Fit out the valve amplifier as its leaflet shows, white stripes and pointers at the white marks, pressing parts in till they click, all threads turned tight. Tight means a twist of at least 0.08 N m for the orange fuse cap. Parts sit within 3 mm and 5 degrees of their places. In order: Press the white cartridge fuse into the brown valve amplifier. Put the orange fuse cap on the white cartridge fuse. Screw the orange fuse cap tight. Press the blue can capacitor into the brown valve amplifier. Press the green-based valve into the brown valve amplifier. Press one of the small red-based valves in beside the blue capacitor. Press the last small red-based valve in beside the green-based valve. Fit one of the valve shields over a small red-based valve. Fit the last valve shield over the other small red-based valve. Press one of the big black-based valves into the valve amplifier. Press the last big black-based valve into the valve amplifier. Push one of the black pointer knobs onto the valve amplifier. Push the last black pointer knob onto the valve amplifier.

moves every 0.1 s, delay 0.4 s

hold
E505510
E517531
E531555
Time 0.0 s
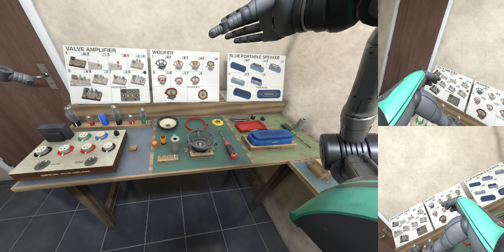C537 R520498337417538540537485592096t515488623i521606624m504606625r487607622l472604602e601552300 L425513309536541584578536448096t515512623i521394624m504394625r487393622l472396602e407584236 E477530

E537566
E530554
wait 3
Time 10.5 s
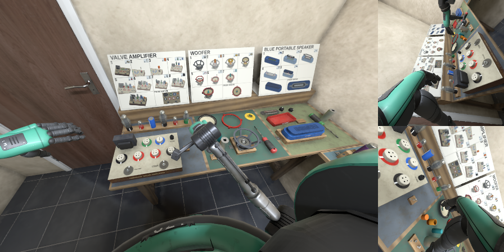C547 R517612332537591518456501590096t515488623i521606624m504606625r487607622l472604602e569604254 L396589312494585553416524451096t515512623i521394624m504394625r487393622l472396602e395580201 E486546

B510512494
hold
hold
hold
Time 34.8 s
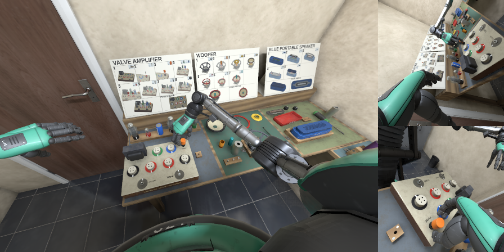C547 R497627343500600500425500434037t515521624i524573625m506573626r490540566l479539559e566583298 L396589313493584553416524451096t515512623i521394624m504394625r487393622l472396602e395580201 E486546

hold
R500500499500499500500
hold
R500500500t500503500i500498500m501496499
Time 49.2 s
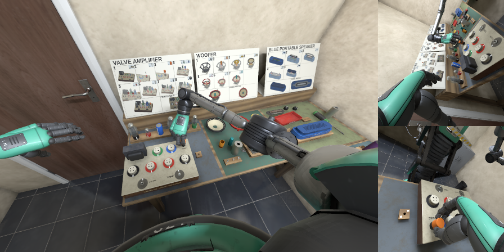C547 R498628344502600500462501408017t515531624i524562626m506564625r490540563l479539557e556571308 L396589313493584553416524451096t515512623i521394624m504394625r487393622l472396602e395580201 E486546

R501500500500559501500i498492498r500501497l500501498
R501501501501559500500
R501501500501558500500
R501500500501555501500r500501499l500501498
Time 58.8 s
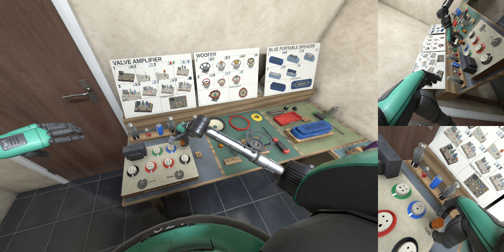C547 R497628343503600500440502580036t515521624i524572625m506573625r490542558l478541553e584590282 L396589313493584553416524451096t515512623i521394624m504394625r487393622l472396602e395580201 E486546

R499499500499442502500r500500502
R499499500499442501500r500501501
R499499500499442501500r500501501
R499499500499443501500r500501501
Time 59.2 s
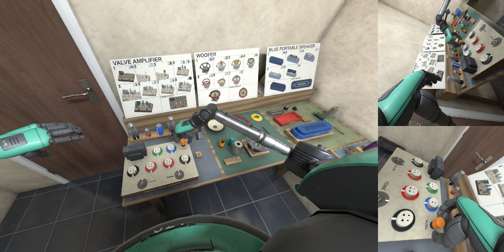C547 R498628343503600500400503501037t515520624i524572625m506573625r490539564l479539559e583579295 L396589313493584553416524451096t515512623i521394624m504394625r487393622l472396602e395580201 E486546

R499499500499449500500
R499498500499458500500
R500498500499474500500
R500499499
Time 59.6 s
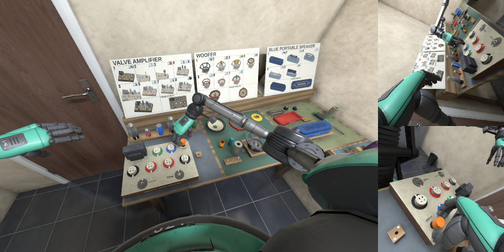C547 R498628344502600500423501436037t515520624i524572625m506573625r490540565l479539560e570575303 L396589313493584553416524451096t515512623i521394624m504394625r487393622l472396602e395580201 E486546

hold
hold
Rt500503500i500498500m500497500
Rt500505500i500496500m500495500
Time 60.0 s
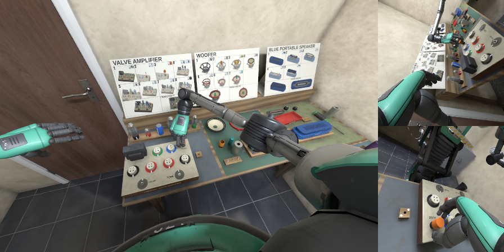C547 R498628344501600500471500404037t515520624i524572625m506573625r490540566l479539560e555569309 L396589313493584553416524451096t515512623i521394624m504394625r487393622l472396602e395580201 E486546

Rt500505500i500496500m500495500
Rt500504500i500496500m500495500
Rt500504500i500496500m500495500
Rt500504500i500496500m500495500
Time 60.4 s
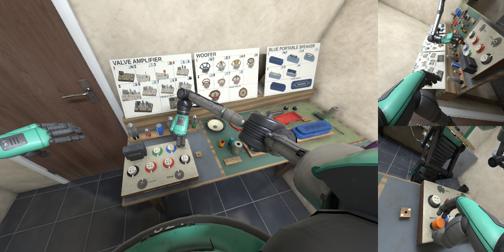C547 R498628344501600499473500404036t515521624i524572625m506572625r490540566l479539560e554569309 L396589313493584553416524451096t515512623i521394624m504394625r487393622l472396602e395580201 E486546

Rt500504500i500496500m500498500
Rt500504500i500496500m500500499
Rt500499500i500496500
Rt500502499i499500500m500497499
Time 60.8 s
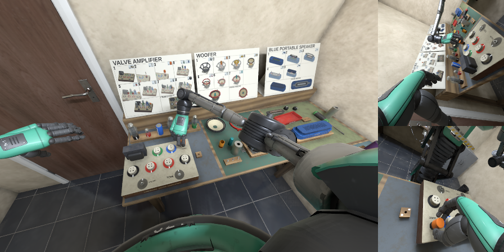C547 R497628344501600499473500404024t515527624i524567625m506566625r490540566l479539560e554569309 L396589313493584553416524451096t515512623i521394624m504394625r487393622l472396602e395580201 E486546

Rt500507498i499498499m500495499r500500499l500500499
Rr500500497l501500497
R500500501500502500500t500507498i500497499
R500500501500513500500t500507498r500500497l501501497
R501500500501527500500t500507498i499496499m500495498r500500497l501500497
R501500500501542500500l500500498
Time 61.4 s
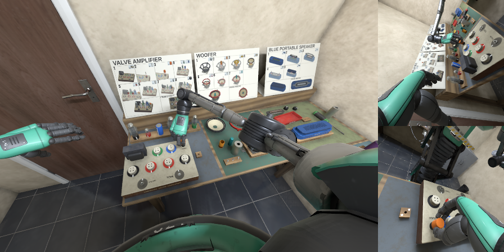C547 R497628344501600499473500404019t515529624i524563625m506564625r490540566l478539559e554569309 L396589313493584553416524451096t515512623i521394624m504394625r487393622l472396602e395580201 E486546

R501500500500552500500t501508499r500500497l500500498
R501500500500557500500t501509498i499495499m499494499l500500498
R501500500500558500500t501510497m499494498r499501497l500501498e549513473
R500500500501559501500l500501498
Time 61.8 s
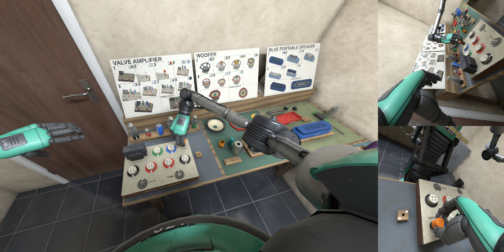C547 R498628344501600500456500410018t515531624i524563625m507564625r491540562l479539555e559571308 L396589313493584553416524451096t515512623i521394624m504394625r487393622l472396602e395580201 E486546

R500500500501558501500i499494498
R500500500501557501500r500501499l500501499
R500500500500556500500
R499500500500556500500
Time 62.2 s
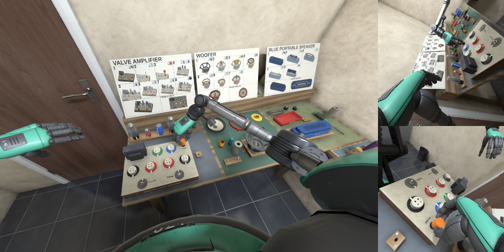C547 R497628344502600499406502467017t515531624i524563625m506564626r490540558l479540553e578578299 L396589313493584553416524451096t515512623i521394624m504394625r487393622l472396602e395580202 E486546

R499500500500557500500r500501499l500501499
R500500501501558500500
R500500501501559499500
R500500502500559499500
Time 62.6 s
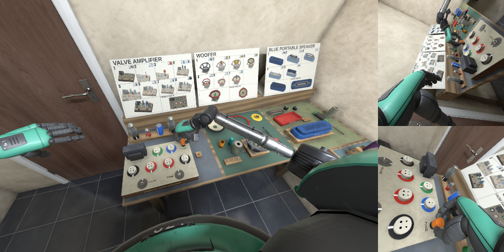C547 R497628343501600499416502554017t515531624i524563625m506564625r490542557l478541551e588584287 L396589313493584553416524451096t515512623i521394624m504394625r487393622l472396602e395580202 E486546

R500500502500558499500
R501500502500552499500
R501500501500544498500i499496499m500497499r500501500
R501500501500527498500
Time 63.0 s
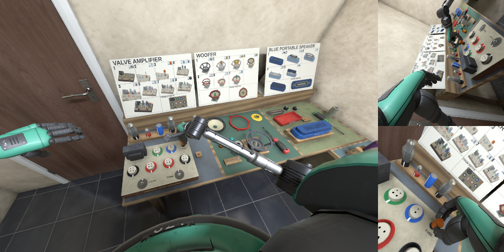C547 R497628343500600499472501596017t516531624i524563625m506563625r490542556l478542551e579592281 L396589313493584553416524451096t515512623i521394624m504394625r487393622l472396602e395580202 E486546

hold
R501500501499502499500
hold
hold
